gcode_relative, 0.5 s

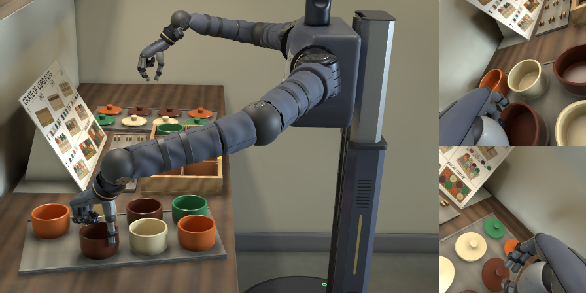R 558 -407 153, 1 1 -100, 98 19 1, 15, tips 15 32 125, 24 61 125, 6 62 125, -10 40 66, -21 39 60. L 583 540 58, 0 0 -100, -71 70 0, 55, tips 15 1 125, 15 -93 126, 7 -43 72, -10 -40 64, -21 -39 57. Base. Camera 327 1789 762, -1 -93 -37, -100 0 2

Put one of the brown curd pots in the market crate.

T1 G91 G1 X0.0 Y0.0 Z0.0 A0.0 B0.0 C0.0 S15.0
T2 G91 G1 X-6.4 Y-29.3 Z60.7 A0.0 B0.0 C0.0 S39.5
T2 M100 (thumb) 0.5 -1.8 0.0
T2 M100 (index) 0.4 1.4 -0.9
T2 M100 (middle) 0.0 -0.1 -4.5
T2 M100 (ring) 0.1 0.2 -4.9
T2 M100 (little) 0.1 -0.8 -3.7
